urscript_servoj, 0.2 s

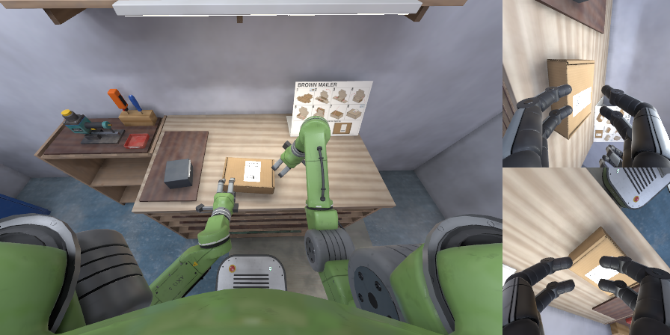R joints -3 -28 82 67 65 -142 -71, 479 -133 183, 18 17 -97, -69 72 0, 35, tips 18 -25 131, 18 25 131, -18 25 131, -18 -25 131. L joints -46 -66 50 115 -27 -68 -106, 392 91 164, 86 -2 -50, 50 -1 87, 44, tips 19 30 147, 18 -30 147, -18 -30 147, -18 30 147. Torso joints 726. Base. Head 0 57. Camera 95 1 765, 55 0 -84, 0 -100 0
servoj([-0.0587, -0.4860, 1.4311, 1.1642, 1.1387, -2.4809, -1.2325]) # right
rq_move(185) # right
set_thumb([0.018, -0.025, 0.131]) # right
set_index([0.018, 0.025, 0.131]) # right
set_middle([-0.018, 0.025, 0.131]) # right
set_ring([-0.018, -0.025, 0.131]) # right
servoj([-0.8037, -1.1596, 0.8799, 2.0036, -0.4719, -1.1862, -1.8546]) # left
rq_move(167) # left
set_thumb([0.019, 0.030, 0.147]) # left
set_index([0.018, -0.030, 0.147]) # left
set_middle([-0.018, -0.030, 0.147]) # left
set_ring([-0.018, 0.030, 0.147]) # left
set_torso([0.726])
set_base([0.000, 0.000, 0.0000])
set_head([0.0016, 0.9946])

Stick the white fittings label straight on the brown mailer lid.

halt
